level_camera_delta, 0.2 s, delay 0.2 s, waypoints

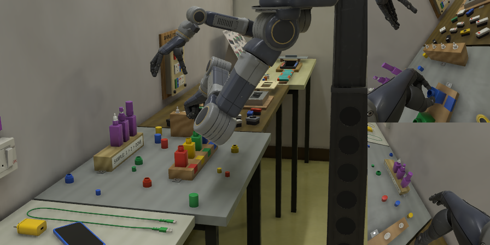R -66 332 1973, 0 100 0, -98 0 -19, 96, tips 15 -12 123, 21 106 124, 4 106 125, -13 107 122, -28 104 102. L 42 480 1746, 2 100 0, 64 -1 -77, 7, tips 14 -32 125, 15 -63 125, 6 -44 64, -10 -42 58, -21 -41 52. Base. Camera 576, -1 26 97, 100 4 0

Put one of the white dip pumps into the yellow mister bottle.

R500500499500500500500 L504470509500500500509t501507500i500495500m500501504r500503504l501502503 B500500500
